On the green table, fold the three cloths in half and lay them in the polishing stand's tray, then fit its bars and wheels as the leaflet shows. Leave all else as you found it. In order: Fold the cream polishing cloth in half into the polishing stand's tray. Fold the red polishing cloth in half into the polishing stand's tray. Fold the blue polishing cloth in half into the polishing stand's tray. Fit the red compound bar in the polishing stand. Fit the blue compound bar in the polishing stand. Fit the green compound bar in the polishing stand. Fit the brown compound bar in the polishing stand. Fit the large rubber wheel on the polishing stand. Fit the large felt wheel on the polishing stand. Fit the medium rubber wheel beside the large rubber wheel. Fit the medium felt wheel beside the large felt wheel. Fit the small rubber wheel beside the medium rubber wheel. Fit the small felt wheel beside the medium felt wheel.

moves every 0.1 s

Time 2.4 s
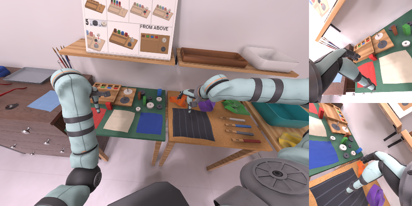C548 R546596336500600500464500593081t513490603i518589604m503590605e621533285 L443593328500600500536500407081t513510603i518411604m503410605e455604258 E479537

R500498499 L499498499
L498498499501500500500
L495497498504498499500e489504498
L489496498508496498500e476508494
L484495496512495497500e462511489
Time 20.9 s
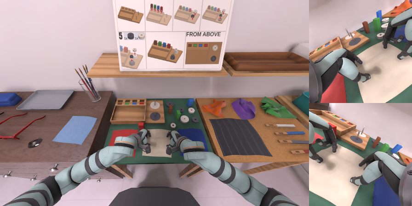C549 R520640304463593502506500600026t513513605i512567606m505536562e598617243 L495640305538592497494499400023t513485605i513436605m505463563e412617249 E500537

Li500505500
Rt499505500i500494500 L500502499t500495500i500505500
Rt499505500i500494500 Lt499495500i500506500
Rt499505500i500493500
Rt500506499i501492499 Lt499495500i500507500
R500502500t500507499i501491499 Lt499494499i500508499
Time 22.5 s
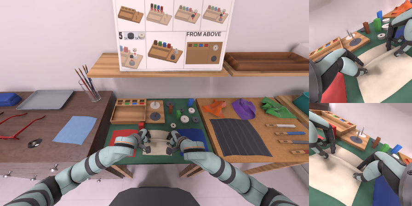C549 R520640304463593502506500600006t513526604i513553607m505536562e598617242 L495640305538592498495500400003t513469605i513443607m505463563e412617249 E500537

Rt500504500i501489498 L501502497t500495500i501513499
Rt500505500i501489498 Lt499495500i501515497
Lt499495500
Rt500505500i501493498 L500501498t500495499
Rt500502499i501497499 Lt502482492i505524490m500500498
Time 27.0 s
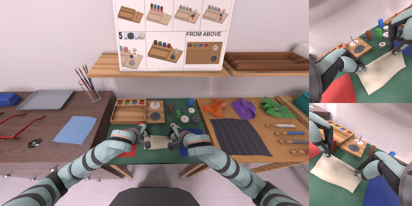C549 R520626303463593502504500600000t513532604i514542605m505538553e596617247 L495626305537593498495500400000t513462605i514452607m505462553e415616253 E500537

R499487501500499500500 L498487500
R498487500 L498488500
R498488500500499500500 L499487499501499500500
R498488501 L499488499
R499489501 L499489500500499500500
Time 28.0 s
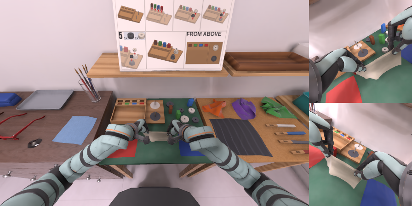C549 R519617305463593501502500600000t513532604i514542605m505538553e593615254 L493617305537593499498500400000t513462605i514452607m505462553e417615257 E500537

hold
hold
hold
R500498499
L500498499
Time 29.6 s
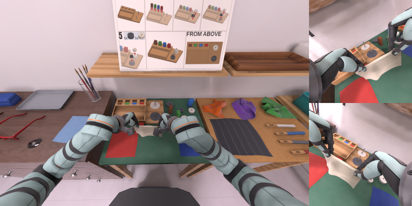C549 R506609309463593501502500600000t513532604i514542605m505538553e577615265 L481609309537593499498500400000t513462605i514452607m505462553e408610258 E500537

R480493507e483494514 L480493507
R480494507e484493514 L480495507
R479496507500500501500t502522490i504476487e483494512 L479496507
R477497507i504477488e482494511 L477497508
R477497508e482492512 L476497508
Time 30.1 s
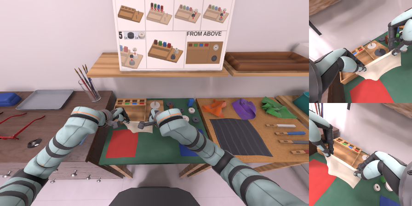C549 R494607313462593500502500600000t513532604i515542605m505538553e567612272 L469607313537593499498500400000t513462605i514452607m505462553e399606255 E500537

R477496509e487487516 L476497509t503476489i506530485
R477497509t503526487i505473484e492481520 L478497509t503472486i506534482
R479497510t504530484i507469480e495479521 L479498510t504468482i508538478
R482498511t504533481i507466477e495479520 L481499511t505465479i509541474
R484498512t505536478i508464473e494483516 L483499513t506461475i510544469
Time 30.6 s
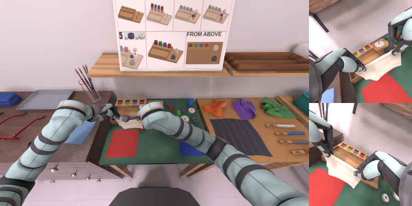C549 R481607319463593500502500600000t513532604i514542605m505538553e562602282 L456607319537593499498500400000t513462605i513452607m505462553e394603250 E500537

R486499513t506539474i510461469e495483514 L485500513t507459471i511546465
R488503514e498483514 L487503514t506462475i510544469
R489508514e497487510 L489507515t505465479i509541474
R492511513 L492510513t506462475i510544469
R494511510 L494512510t507459471i511546465
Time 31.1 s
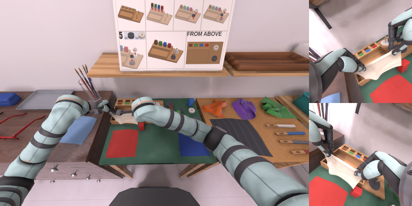C549 R474610327463593500502500600000t513533604i514542605m505538553e559595287 L449610327538593499498500400000t513462605i513452607m505462553e394603250 E500537

R497512507 L497513507
R500513505t505536477i509463472 L499513505t505464478i509542472
R502514504t504531483i507468479m500501499 L501513503t504471484i508537479m500500499
R503513502t503524489i506474486 L502512502t503478490i506530486
R502507501t502520492i504479489 L502507501t502479491i505529487
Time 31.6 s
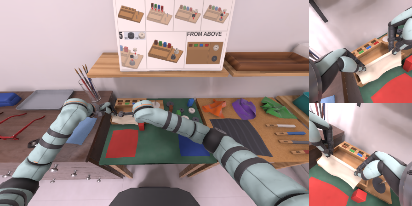C549 R473619330462593500502500600000t513532604i514542605m505538552e559597286 L448618331537593499498500400000t513462605i513452607m505462552e396607248 E500537

hold
Ri504478489
Rm500500501 Lm500500501
hold
hold
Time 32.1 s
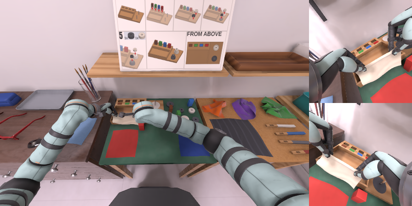C549 R474619330462593501502500600000t513532605i514542605m505538552e560597286 L448619331537593500498500400000t513463605i514452607m505462552e397607248 E500537

L502498499
R502498498
hold
R501498499
L501498499
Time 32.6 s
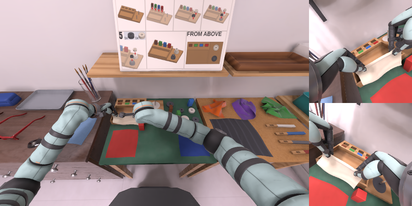C549 R474619330462593501502500600000t513532605i514542605m505538553e560597286 L448619331537593500498500400000t513463605i514452607m505462553e397607248 E500537

hold
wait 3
R501501501 L501501501
R501504504 L501504503
R501506505 L501505505
R501506505 L501506506
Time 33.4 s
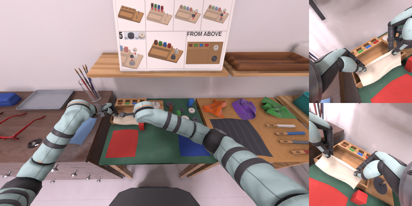C549 R474621332462593501502500600000t513532605i514542605m505539553e560597286 L448621332537593499498500400000t513463605i514452607m505462553e398608249 E500537

R501506506 L501506507
R501506507 L501506507
R501506508 L501506507
R501507508 L500506508
R501506509 L500506509
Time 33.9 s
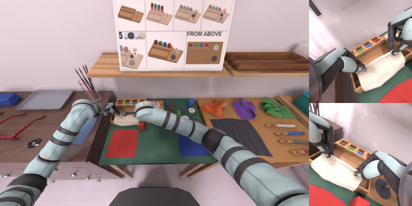C549 R474626336462593500502500600000t513532605i514542605m505539553e559597286 L448626337538593499498500400000t513463605i514452607m505462553e400609251 E500537

R501506510 L501507510
R501506510 L501506511
R501506511 L501505511
R501505511 L501505510e509502508
R501505511 L501504511e509502508
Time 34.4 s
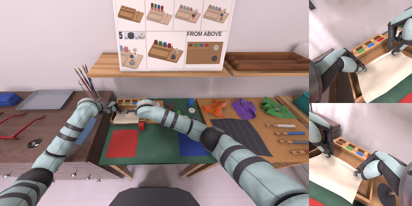C549 R473630343462593500502501600000t513532605i514542605m505539553e557595287 L448630343537593499498500400000t513463605i514452607m505462553e404609254 E500537

R501504511 L501504511e508500509
R501504510 L500504510
R501504509 L500503510
R501503509 L501503509
R501502509 L501503509
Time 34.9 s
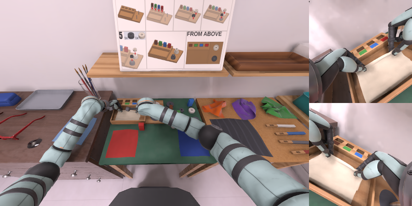C549 R473633348462593500502500600000t513532605i514542605m505539553e555594288 L448633349537593499498500400000t513463605i514452607m505462553e407609258 E500537

R501502508 L501502509
R501502507 L500502507
R501501506 L500501506
R501499503 L501499503
hold
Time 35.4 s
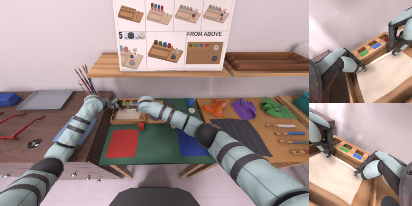C549 R473635353462593500502500600000t513532605i514542605m505539553e553592289 L448635354537593499498500400000t513463605i514452607m505462553e409608261 E500537

R501498499 L501498499
hold
hold
R500495499501500500500e500495503 L501495499501500500500
R500491499502500500500 L501491499502500500500
R501489499503500500500 L501489499503500500500
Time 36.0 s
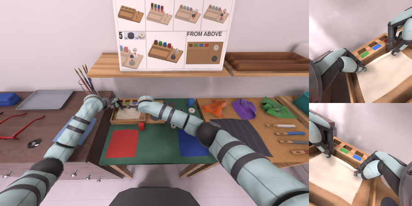C549 R473633353462593502502499600000t513532605i514542605m505539553e553591289 L448633354537593501498502400000t513463605i514452607m505462553e408608261 E500537

R502488498503500500500 L500488499503500500500
R502488499504500500500 L500487499504500500500
R501487499504500500500 L501487499504500500500
R500487499504500500500 L501487499504500500500
R501486500504500500500 L501486500504500500500
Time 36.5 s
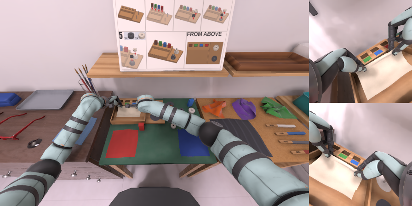C549 R473627353462592508502492600000t513532605i514542605m505539553e555591290 L448627354537592507498508400000t513463605i514452607m505462553e407608260 E500537

R501486500504500500500 L501486500504500500500
R501486500504500500500 L501485501504500500500
R501484502505500500500 L501484502505500499500t502477490
R501483503505500500500 L501483503505500499500
R501484504505500500500 L501484504505500500500
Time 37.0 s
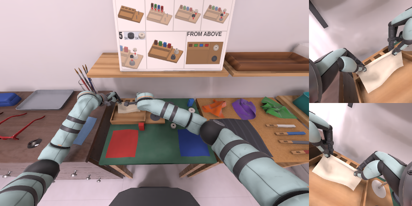C549 R473620355463591516502484599000t513532605i515542605m505539553e556590291 L448620356538591515499517401000t513463605i514453607m505462553e406607260 E500537

R501485505505500500500 L501484505505500500500
R500487506506500500500 L501486506505500500500
R500489507505500500500 L501490507505500500500
R501492509504500500500e498492504 L501493509505500500500
R501495512504500500500e497491505 L501495512504500500500
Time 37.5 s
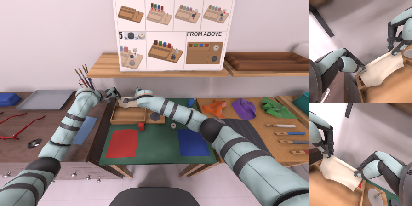C549 R473614359463590524502475597000t513532605i515542605m505539553e556587292 L448614360538590522499525403000t513464605i514453607m505462553e407606262 E500537

R501497514503500500500 L500497514503500500500
R501497514502500500500 L501497515503500500500
R501497512503500500500 L501497512
R501498508 L501497508502500500500
R501500503 L501500503
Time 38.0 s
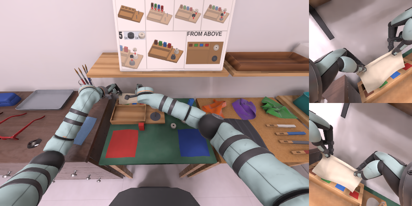C549 R473613367463589528502470595000t513532605i515542605m505539553e553584293 L448613367538588527498529404000t513464605i514453607m505462553e409604266 E500537

R501502499499500500500 L501502499499500501500
R501505497498500500500 L501505497498500501500
R501508495498500500500 L501507496498500500500
R501509494498500500500 L501508494498500500500
R501508493498500500500 L501508493498500500500
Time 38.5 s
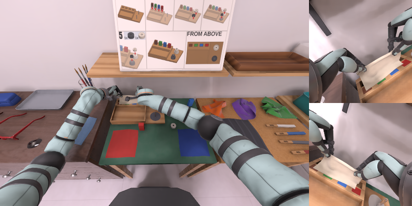C549 R473618366463589526502473596000t513532605i515542605m505539553e553585293 L448617366538589524498527404000t513464605i514453607m505462553e409605265 E500537

R501504495 L501504495
L501500498
hold
hold
R501498495498500500500 L501498495498500500500
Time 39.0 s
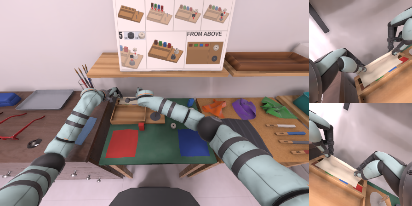C549 R473619365463590525502474597000t513532605i515542605m505539553e553586292 L448619365538590523498526403000t513464605i514453607m505462553e409606265 E500537

R501498491497500501500 L501498492497500500500
R501498490497500501500 L500498490497500500500
R501498490496500500500 L500498489496500501500
R501498490496500500500 L501498489496500501500
R501498489496500500500 L501498489496500500500
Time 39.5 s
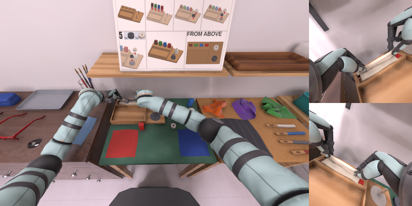C549 R473619360463591518502481598000t513532605i515542605m505539553e554587292 L448619360538591517498519402000t513464605i514453607m505462553e407605263 E500537

R502499489495500500500e502498501 L501499489495500500500
R501499489495500500500 L501499490495500500500e501500500
R501500490495500500500 L501500490495500500500
R501502490494500500500 L501501490495500500500
R501504490494500500500 L501503490494500500500
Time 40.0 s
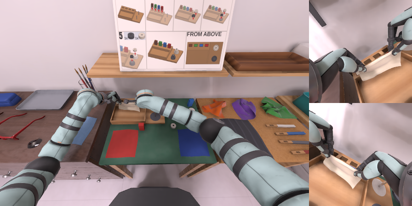C549 R473621354463593508502492600000t513532605i515542605m505539553e555588292 L448621355538592508498509400000t513464605i514453607m505462553e406606262 E500537

R501506490495500500500 L501506491494500501500
R501507491495500500500 L501507491495500501500
R501507491494500501500 L501507491495500500500
R501507491494500501500 L501508491494500500500
R501508492495500500500 L501508492494500500500
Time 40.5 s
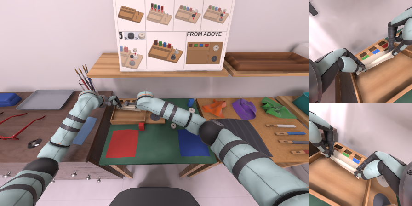C549 R473625350462593500502501600000t513532605i515542605m505539553e555590290 L448625350538593499499499400000t513464605i514453606m505462553e405606261 E500537

R502509492495500500500 L501509492495500500500
R501510492495500500500 L501510492495500500500
R501509492495500500500 L501509492495500501500
R501508492496500500500 L500508493496500501500
R501507492497500500500 L501507492497500500500
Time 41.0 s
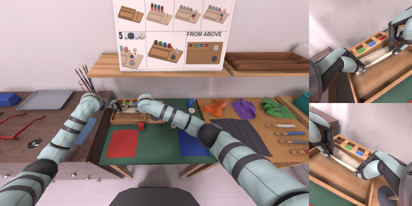C549 R474631345463592491502511599000t513532605i515542605m505539553e555592289 L448632346537592490499490401000t513464605i514453606m505462553e405606260 E500537

R501507491498500500500 L501506491498501500500
R501505491498500500500 L501505491498501500500
R501504491 L501504491498500500500
R501504492499500501500 L501503492
R501503493499500501500 L501503493499500500500
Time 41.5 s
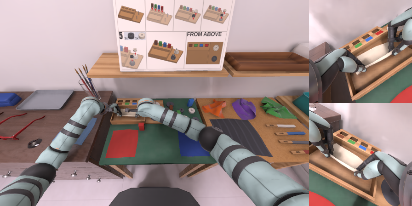C549 R474635341462592488502514599000t513532605i515542605m505539553e556595287 L448635341537592487498487401000t513464605i514453606m505462553e404608257 E500537

R501500495499500500500
R501499498
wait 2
Rt502520491i504479489m500499500 Lt503477490
Rt501514494i502486493m500499502 Lt502484494i503519492m500501502
Rt501502498i500500498m500500505 Lt501499498i501505497m500500505
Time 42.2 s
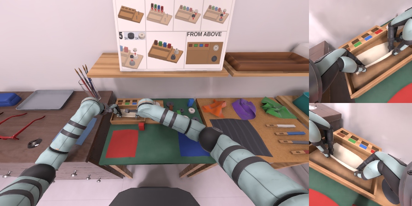C549 R474636340462592487502515599000t513532604i515543605m505538554e556596287 L448635341537592486498486401000t512464605i514453606m505462554e404608257 E500537

Rt500494500i498510500m500499508 Lt500510499i499494499m500502507
Rt500492501i498511500m500499507 Lt500512499i499492499m500500505
Rt500491501i498512500m500499505 Lt500512499i498491499m500500505
Rt500496500i499505500 Lt500506500i499495500m500500502
Rt500499500 Lt500501500i500499500m500500502
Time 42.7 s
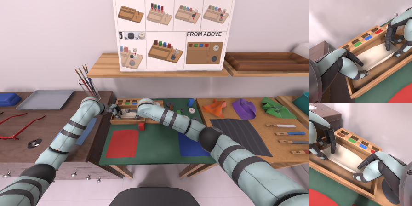C549 R474636340462592487502515599008t513525604i513554605m505537562e556596287 L448635341537592486498486401009t513476604i513446605m505463561e404608257 E500537

hold
Rt500506499i500497499
Rt501513497i502491498m500500498
Rt501517495i502487496m500500497 L501499498m500501501
Rt500496501i500502501m500500501
Rt499490502m500500502
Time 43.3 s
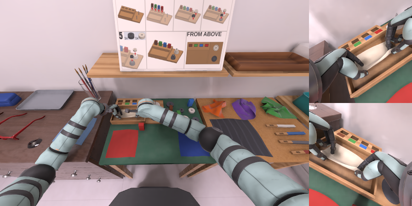C549 R474636340462592487502515599000t513532603i514549604m505536561e556596287 L448636341537592486498486401008t513475604i513446605m505464563e404608256 E500537

Rt499488502i499508502m500500502
Rt499494501i499504501
Rt500498500i499501500
hold
Rt500501500i500499500
L500497499
R501495498 L500494498
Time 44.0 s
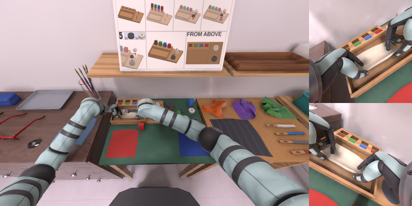C549 R474635340462592487502515599008t512524604i513554605m505537562e556596287 L448635341537592486498486401007t513475604i513446605m505464563e404608256 E500537

R501490497 L501490497
R501487496e502495504 L501488497
R501486496501500500500 L501486496501500500500
R500485496502500500500 L501485496502500500500
R501484496502500500500 L501484496502500500500
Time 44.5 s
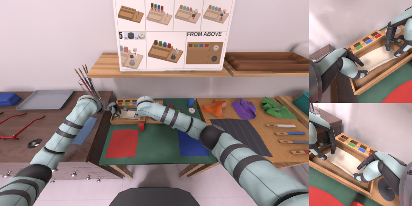C549 R473629339462592489502513599008t512525604i513554605m505537562e557594288 L448630339537592488498487401007t513475604i513446605m505464563e402606256 E500537

R501484496502500500500 L501484496502500500500
R501484496502500500500 L500484496502500500500
R501485496502500500500 L500484497502500500500e500499501
R501486497502500500500 L501485497502500500500
R501487497502500500500 L502487497502500500500
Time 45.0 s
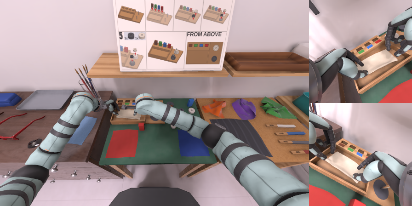C549 R474621337462592493502509600008t512525604i513554605m505537562e558593289 L448621338537592492498492400007t513475604i513446605m505464563e400605256 E500537

R501489498502500500500 L501489498502500500500
R500492499 L501493499
hold
L501498499
hold
R501498497t500497500i500503500 L501498498t500503500i500497500
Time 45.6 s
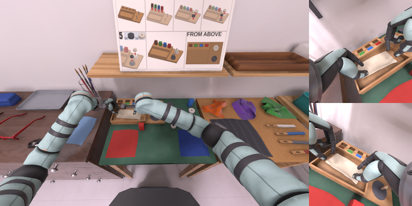C549 R474619337462592494502508600008t512525604i513554605m505537562e558592289 L448619338537592493498493400008t513475604i513446605m505464563e400605256 E500537

R501498491501500500500t500492500i500509500 L500498491501500501500t500509500i500491500
R501499484t500487500i500514500 L500498484501500502500t500514500i500486500
R500499480501499500500 L501498480501500502500
R500499478501499500500e504506497 L501499478501500502500
R500499477501500500500e504506496 L501499476501500502500
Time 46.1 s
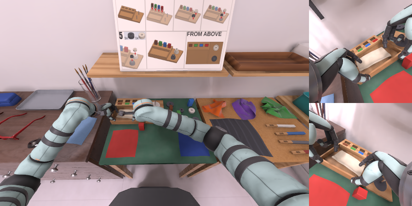C549 R473619328462593496502505600027t512512605i513567605m505537562e560595287 L448619329534594495499495400028t512488604i513432605m505464563e397605250 E500537

R501500476501500500500 L500499476501500503500
R500500475501499500500 L500499475501499503500
R500500475501499500500 L501500474501499503500
R500500475502499500500 L501500475501500503500
R499501475 L500501475501500503500e497504482
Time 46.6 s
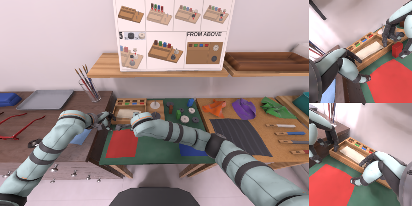C549 R473620316462593498501503600028t512512605i513568605m505537562e561601283 L448620317529596498500497400029t512489604i513432605m505464563e393606240 E500537

R499504475 L499504474501500503500
R499507475501500500500e500509492 L500507474501500503500
R499511476 L500511476501500503500
R500516479 L500515479500500503500
R500517485500499500500 L500517485500500503500
